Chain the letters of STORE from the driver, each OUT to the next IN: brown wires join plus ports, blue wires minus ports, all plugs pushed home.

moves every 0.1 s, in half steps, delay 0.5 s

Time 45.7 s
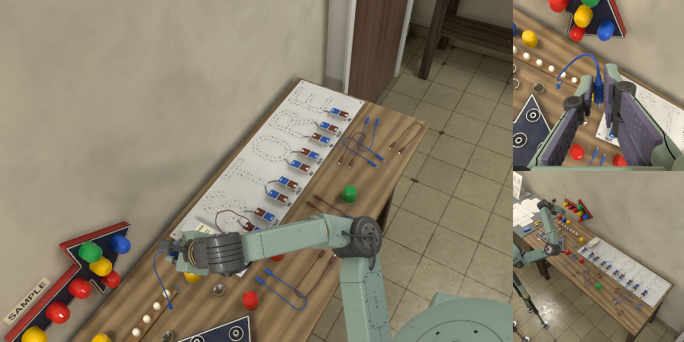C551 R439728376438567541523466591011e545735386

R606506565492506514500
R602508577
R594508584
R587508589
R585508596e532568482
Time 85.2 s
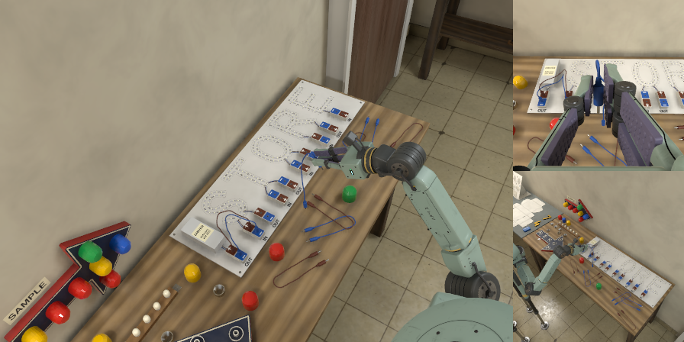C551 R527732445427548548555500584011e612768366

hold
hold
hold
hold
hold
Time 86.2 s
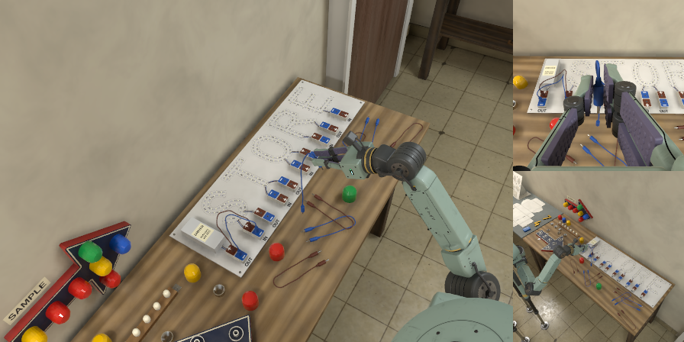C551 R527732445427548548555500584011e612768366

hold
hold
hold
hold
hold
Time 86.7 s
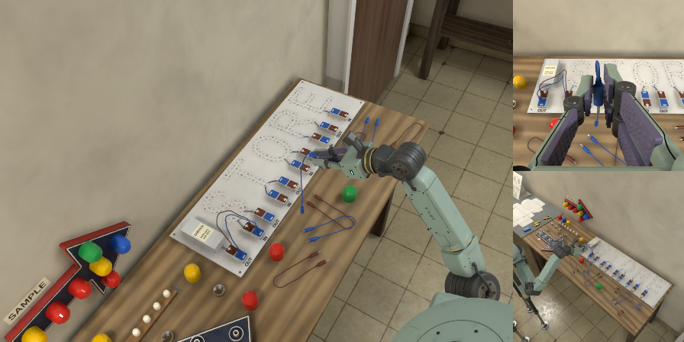C551 R527732445427548548555500584011e612768366

hold
hold
hold
R500520500
R498542501
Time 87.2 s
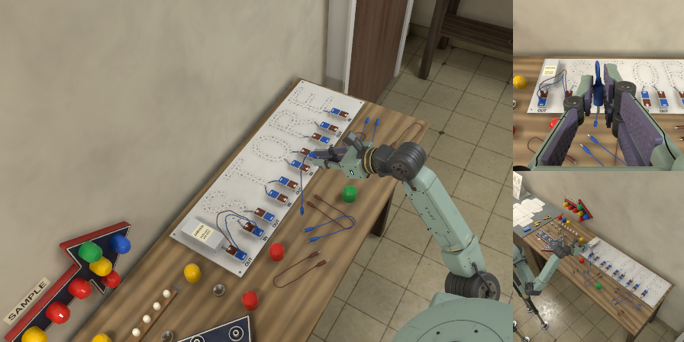C551 R527732445427548548555500584011e612768366

R495574504
R490596508
R482610513
R471608519
R460604526
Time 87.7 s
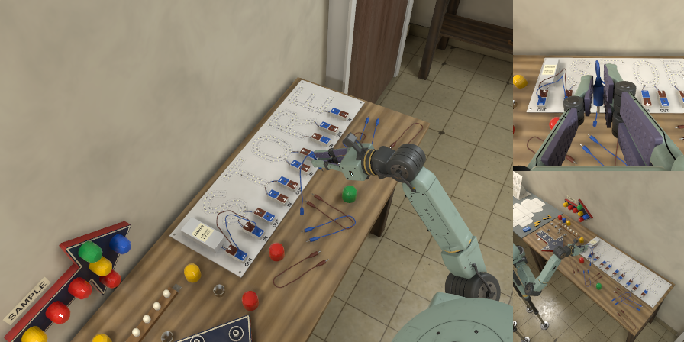C551 R527735445427548548555500584011e613769366

R452600531
R446592538
R439586542
R431578550
R429570555
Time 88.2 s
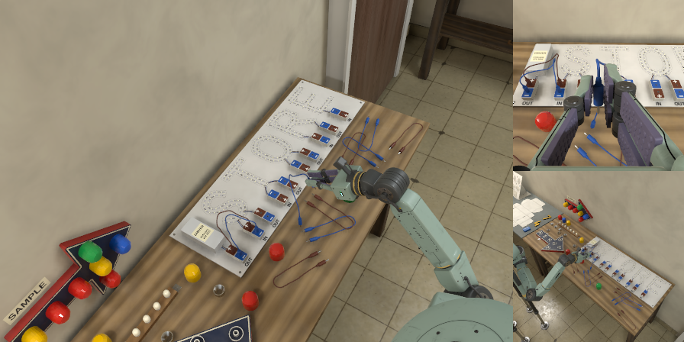C551 R522761448427548548555500584011e614786364

R425564561
R428556565
R446554565
R466554562
R488542547
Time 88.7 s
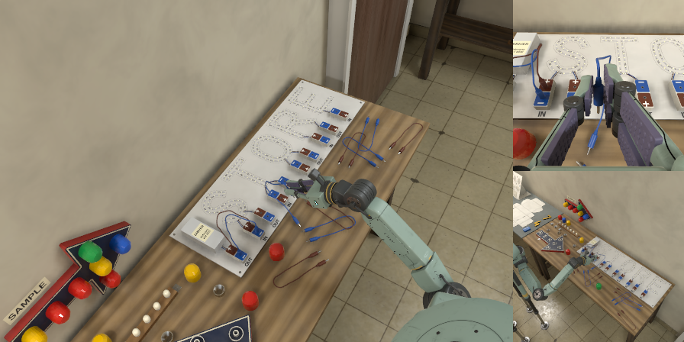C551 R506785460426548548554500584011e606798370

R501528532
R508512514
hold
hold
hold
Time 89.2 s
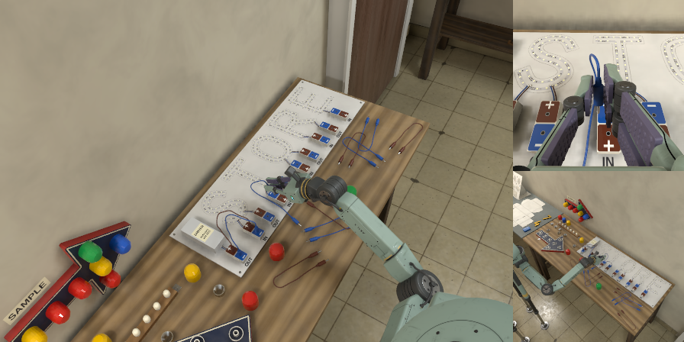C551 R491800476427548548554500584011e591801380

hold
hold
hold
R501500502
hold
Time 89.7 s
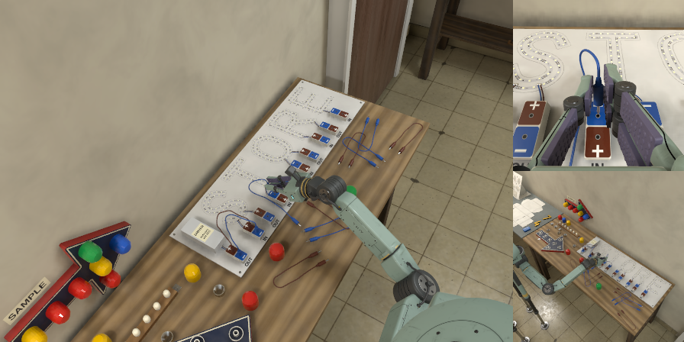C551 R492803479427548548555500584011e589803381

hold
hold
R500506500
R499512498
R499516498
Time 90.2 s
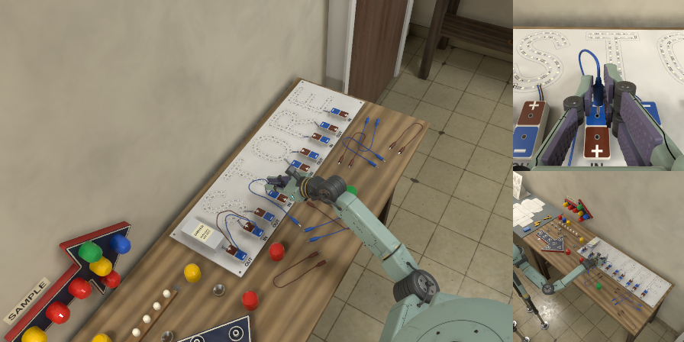C551 R492803479427548548555500584011e589802381

R500512500
R500508500
R502504499
R501504497
R502504499
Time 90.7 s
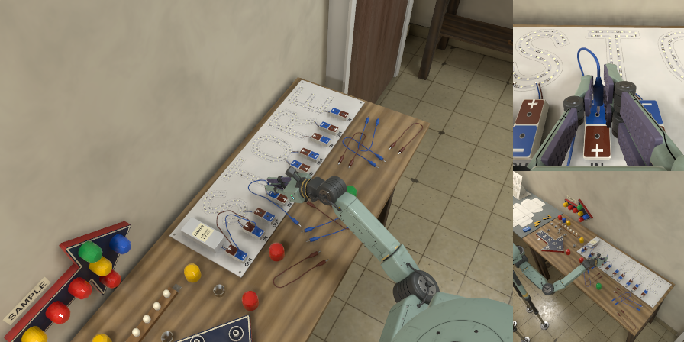C551 R492804479427548548555500584011e589803381

hold
hold
hold
hold
hold
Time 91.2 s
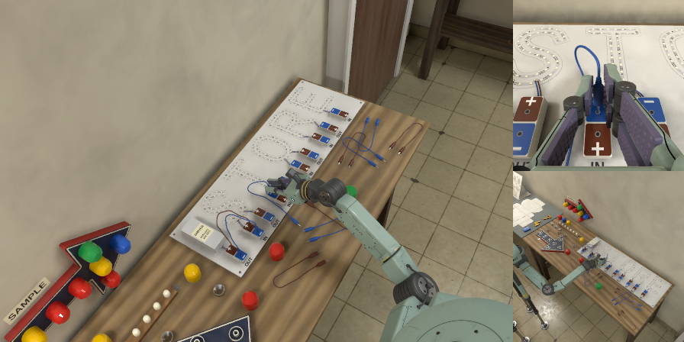C551 R492806478427548548555500584011e589804380

hold
hold
R502502499
R505500496495500493500
R509498495491500486500
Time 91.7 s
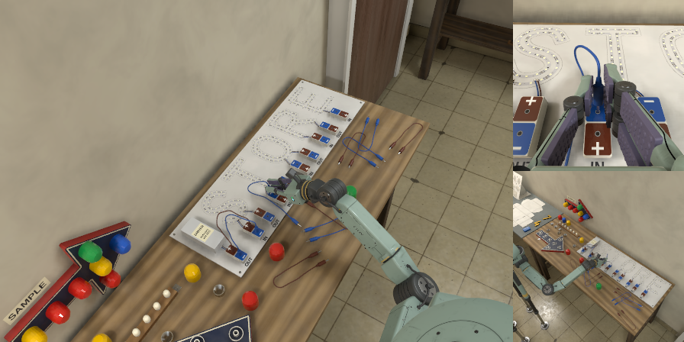C551 R492806478426548548555500584011e589805380

R509500495485500476500
R507502495477500466500
R504504499470500456500
R500504500466500449500
R497504503468500448500
